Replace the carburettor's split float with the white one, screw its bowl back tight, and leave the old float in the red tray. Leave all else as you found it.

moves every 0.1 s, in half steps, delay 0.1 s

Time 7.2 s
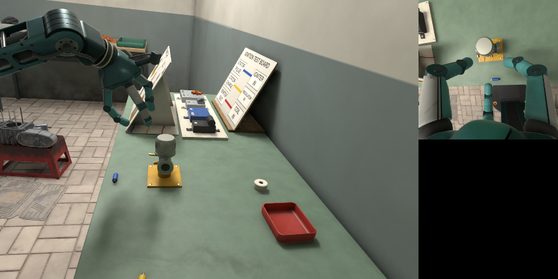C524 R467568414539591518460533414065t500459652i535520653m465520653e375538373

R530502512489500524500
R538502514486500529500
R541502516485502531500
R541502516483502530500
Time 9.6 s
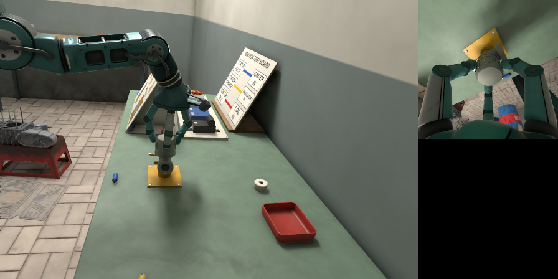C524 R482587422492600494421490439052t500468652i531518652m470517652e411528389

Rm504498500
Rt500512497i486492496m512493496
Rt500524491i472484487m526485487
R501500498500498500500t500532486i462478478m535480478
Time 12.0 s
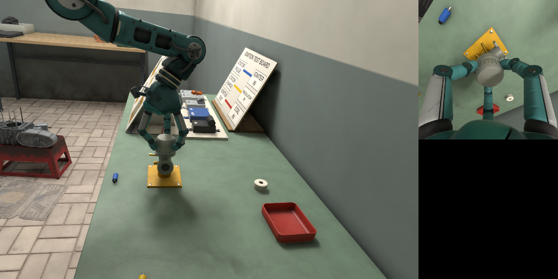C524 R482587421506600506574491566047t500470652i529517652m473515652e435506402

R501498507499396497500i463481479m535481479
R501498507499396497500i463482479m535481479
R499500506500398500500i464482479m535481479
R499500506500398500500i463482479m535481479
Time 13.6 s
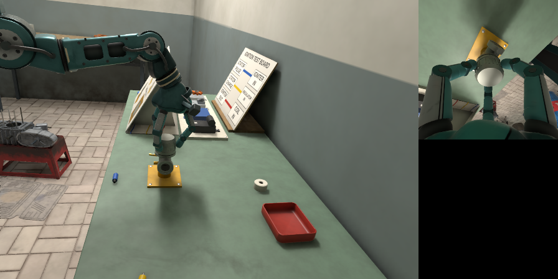C524 R482587422492600498402491480052t500467652i531518653m471517652e410528391

Rt500495500i505503500m495503500
R500500500t500492500i505503500m493504500
Ri503502500
R499500502500518500500t500496500
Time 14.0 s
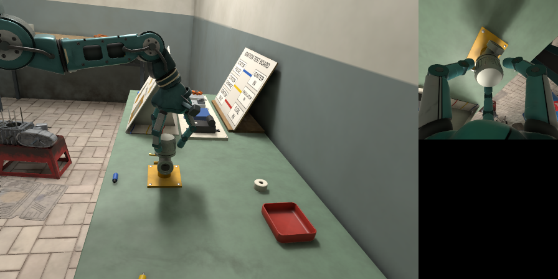C524 R482587421492600498402491480064t500459652i535520652m465520652e410528390

R499500502499546502500t500499500m499501500
R500500500499572502500
R500498500500592500500
R500500500500602500500
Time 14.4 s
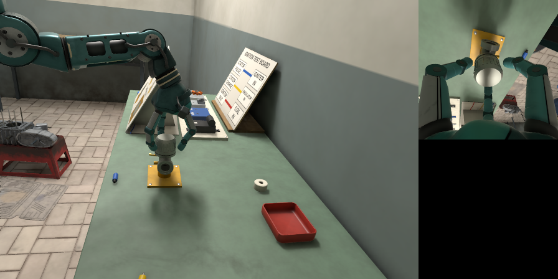C524 R482587421490600502402490520066t500458652i535520652m464521652e411527392

R500500500500606500500
R501500498498606499500
R500500500498604499500
R499498502500604500500
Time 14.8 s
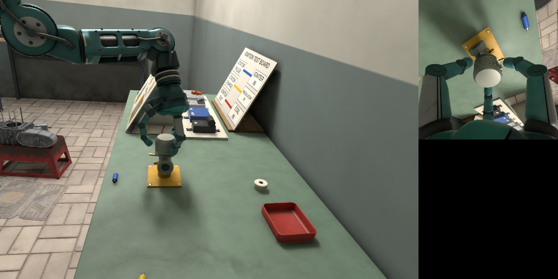C524 R482587421495600508446491583066t500458652i535520652m464521652e417523398

R500498500500606500500
R500500500500606500500
R500500500499604502500
R500500500499604502500
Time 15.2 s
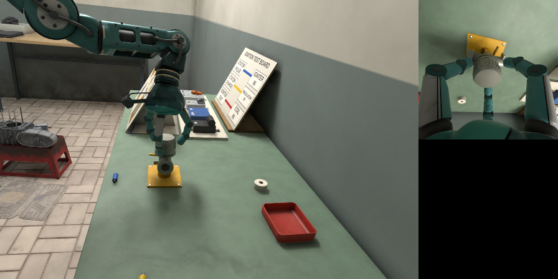C524 R481587422503600509531491595066t500458652i535520652m464521652e429512403

R502498501500606500500
R500498500500606500500
R501500498502606501500
R500500500502604501500
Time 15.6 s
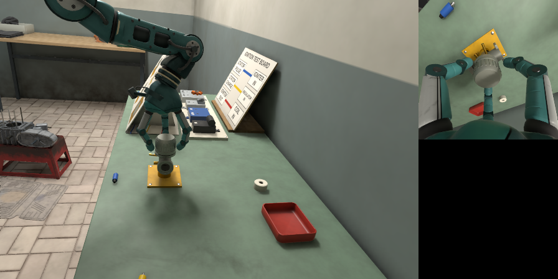C524 R481587422508600504584491553066t500458652i535520652m464521652e435505403

R500500500500606500500
R500500500500606500500
R500500500501604498500
R500500500501604498500
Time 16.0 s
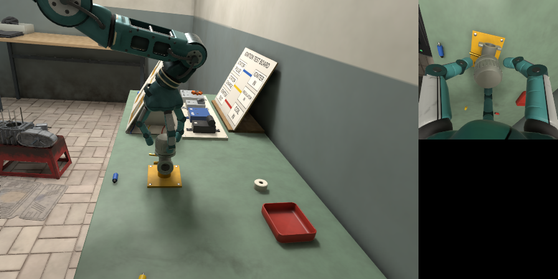C524 R482587422509600496594490468066t500458652i535520652m464521652e433510396

R500502500502604501500i499500500
R501500498502592501500t500506500i496498500m505497500
R501500498500576500500t500510500m509495500
R500500500500548500500t500506500i496498500m505497500
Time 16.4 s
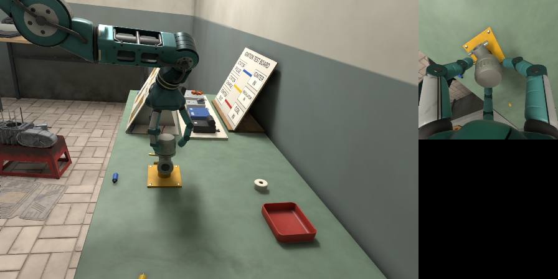C524 R482587422505600492557491418061t500461652i533519652m466519652e428516391

Rt500504500i496498500m504498500
R499500502501502498500t500502500i496498500m499501500
Rt500501500i498499500m502499500
Rt500510497i487493495m514492495
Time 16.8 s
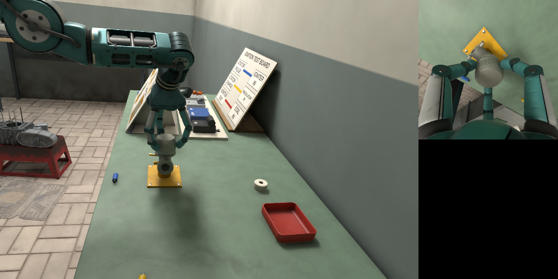C524 R482587422504600492545491411052t500467652i530517653m469518652e425519390

Rt500520492i475485488m527484488
R500500500500482500500t500524489i469482483m532481483
R500500500500454500500t500521491i472484485m529483485
R500500500500428500500t500519493i474485488m527485487
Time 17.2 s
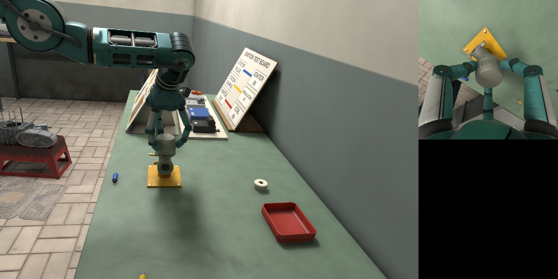C524 R481587422505600492558491419047t500470651i528516651m472516652e427518391

R501500498500408500500t500517493i475486488m526485487
R501500498500396500500i476486489m525486488
R503500499500394500500
R502498501500394500500t500517494
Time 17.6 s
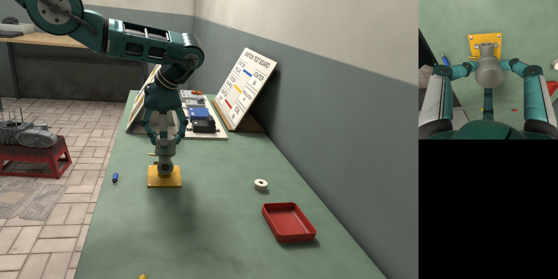C524 R481587421509600497595491470047t500470651i528516651m472516652e433511395

R503498502500394500500
R503500502498394499500
R503500502498394499500i477487490m524486489
R503500504500392500500
